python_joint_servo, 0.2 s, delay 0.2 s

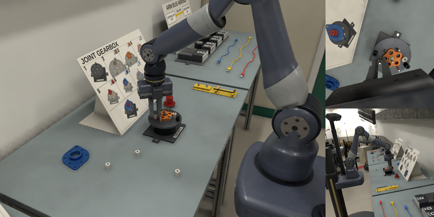R joints 4 33 91 -1 56 47, 495 -33 79, 0 -1 -100, -77 -63 0, 14. Torso joints 489. Base. Camera 129 710 584, 36 -78 -51, -91 -41 0
arm.servo_j([0.073, 0.577, 1.590, -0.010, 0.969, 0.818])
arm.gripper.move(0.014)
torso.move(0.489)
base.move(0.000, 0.000, 0.000)

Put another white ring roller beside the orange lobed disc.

arm.servo_j([0.072, 0.571, 1.584, -0.010, 0.981, 0.819])
arm.gripper.move(0.028)
base.move(0.000, 0.000, -0.001)
